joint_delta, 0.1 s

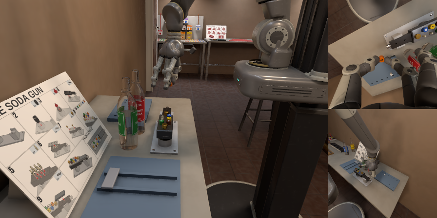R joints 1 11 -11 134 -1 40 -100, 428 -63 193, 2 5 -100, 35 94 5, 11, tips 0 -20 176, 30 94 176, 0 15 178, -30 95 176. Torso joints 761. Base. Camera 298 879 451, 15 -91 -39, -98 -17 2

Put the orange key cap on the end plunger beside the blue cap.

R491492543516485500394489t500507497i500500500m500489495r500500500 B500500500
